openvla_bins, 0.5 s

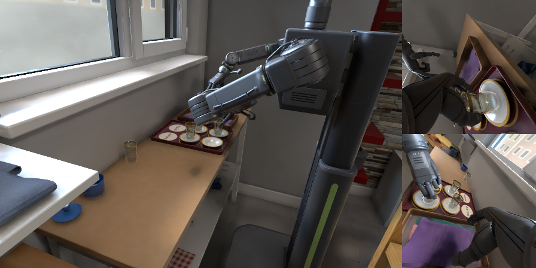R 79 -203 1284, -5 90 43, -82 21 -54, 70, tips 13 -2 105, 20 80 106, 6 81 105, -8 34 55, -18 33 50. L 90 -52 1151, -62 71 34, 0 43 -90, 38, tips 12 -11 104, 20 -61 105, 5 -63 106, -9 -36 47, -19 -36 42. Base. Camera 514, 5 -90 -43

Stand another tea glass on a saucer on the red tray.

128 128 128 128 128 128 220 128 128 128 128 128 128 128 128 128 128 128 128 128 128 128 128 128 127 128 128 128 144 127 136 129 128 122 128 128 121 129 128 128 128 128 128 128 128 128 128
